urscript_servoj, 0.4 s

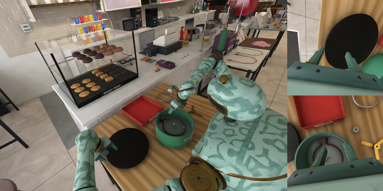R joints 136 32 -104 132 -118 94 -109, 444 -100 135, 37 0 -93, 0 -100 0, 53. L joints 100 67 -80 95 137 -104 61, 533 345 68, 0 -31 -95, 0 -95 31, 69. Torso joints 195. Base. Camera 90 442 730, 61 -52 -59, -69 -72 -8
servoj([2.3709, 0.5596, -1.8079, 2.2989, -2.0656, 1.6401, -1.9073]) # right
rq_move(132) # right
servoj([1.7455, 1.1631, -1.4030, 1.6526, 2.3854, -1.8216, 1.0636]) # left
rq_move(96) # left
set_torso([0.195])
set_base([0.000, 0.000, 0.0000])

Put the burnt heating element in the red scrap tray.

servoj([2.2959, 0.3250, -1.9031, 2.2592, -2.3554, 1.6114, -1.6396]) # right
servoj([1.7453, 1.1632, -1.4026, 1.6522, 2.3861, -1.8210, 1.0628]) # left
set_base([0.000, 0.000, 0.0001])
